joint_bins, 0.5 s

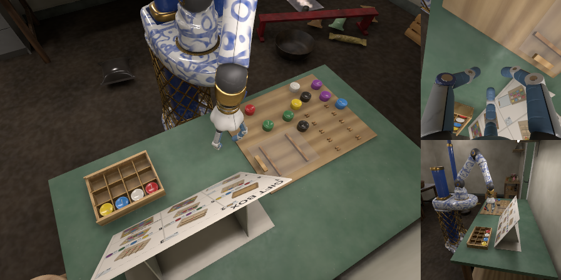R joints -6 31 -22 126 25 26 -37, 415 -88 872, 1 -1 -100, 100 1 1, 44, tips 0 -30 147, 26 15 146, -26 15 146. Torso joints 567. Base. Camera 749 -318 1511, -46 25 -85, 47 88 0

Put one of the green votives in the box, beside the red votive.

60 126 126 137 134 123 187 79 128 128 128 128 128 128 128 128 128 129 128 128 128
